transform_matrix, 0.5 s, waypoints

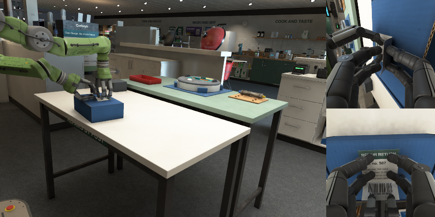R 595 -90 95, 3 0 -100, -1 -100 0, 22, tips 19 -19 146, 18 19 146, -18 19 146, -18 -19 146. L 535 -89 113, 87 -4 -50, -50 2 -87, 7, tips 19 17 146, 18 -6 142, -18 -5 143, -18 17 146. Base. Camera 87 -1178 389, 62 73 -28, 78 -63 7
right matrix: 1.000 -0.014 0.025 0.595 -0.014 -1.000 0.000 -0.090 0.025 0.000 -1.000 0.095; gripper: 0.022; thumb: 0.019 -0.019 0.146; index: 0.018 0.019 0.146; middle: -0.018 0.019 0.146; ring: -0.018 -0.019 0.146
left matrix: -0.039 -0.495 0.868 0.535 -0.999 0.018 -0.035 -0.089 0.002 -0.868 -0.496 0.113; gripper: 0.007; thumb: 0.019 0.017 0.146; index: 0.018 -0.006 0.142; middle: -0.018 -0.005 0.143; ring: -0.018 0.017 0.146
base: 0.000 0.000 0.000

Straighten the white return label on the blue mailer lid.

right matrix: 1.000 -0.014 0.022 0.593 -0.014 -1.000 -0.001 -0.091 0.022 0.000 -1.000 0.088; index: 0.018 0.020 0.147; middle: -0.018 0.020 0.147; ring: -0.018 -0.020 0.147
left matrix: -0.040 -0.494 0.868 0.525 -0.999 0.016 -0.036 -0.089 0.004 -0.869 -0.495 0.117; gripper: 0.022; thumb: 0.019 0.020 0.147; index: 0.018 -0.020 0.146; middle: -0.018 -0.019 0.146; ring: -0.018 0.020 0.146
